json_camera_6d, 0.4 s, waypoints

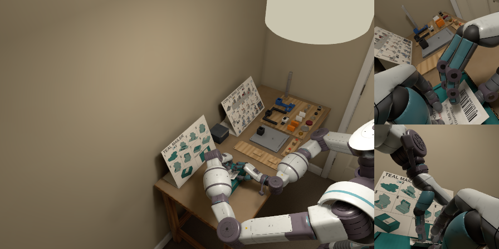R 302 304 1734, -64 27 72, -37 -93 2, 19, tips 22 38 153, 30 77 154, 5 77 154. L 248 287 1783, 8 74 67, -57 59 -58, 16, tips 22 -41 152, 29 -76 154, 6 -78 153. Base. Camera 1493, -8 -74 -66
{"right": {"position": [0.302, 0.304, 1.734], "rotation": [-0.677, 0.256, -0.690, -0.370, -0.929, 0.018], "gripper": 0.019, "thumb": [0.022, 0.038, 0.153], "index": [0.030, 0.077, 0.154], "middle": [0.005, 0.077, 0.154]}, "left": {"position": [0.248, 0.287, 1.783], "rotation": [0.820, 0.335, -0.464, -0.566, 0.589, -0.577], "gripper": 0.016, "thumb": [0.022, -0.041, 0.152], "index": [0.029, -0.076, 0.154], "middle": [0.006, -0.078, 0.153]}, "base": [0.000, 0.000, 0.000]}

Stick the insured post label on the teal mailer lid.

{"right": {"position": [0.314, 0.311, 1.726], "rotation": [-0.677, 0.256, -0.690, -0.371, -0.929, 0.019], "gripper": 0.019, "thumb": [0.022, 0.039, 0.153], "index": [0.030, 0.077, 0.154], "middle": [0.005, 0.078, 0.154]}, "left": {"position": [0.248, 0.292, 1.786], "rotation": [0.820, 0.334, -0.465, -0.567, 0.586, -0.579], "gripper": 0.022, "thumb": [0.022, -0.037, 0.153], "index": [0.029, -0.079, 0.154], "middle": [0.006, -0.080, 0.154]}, "base": [0.000, 0.000, 0.000]}
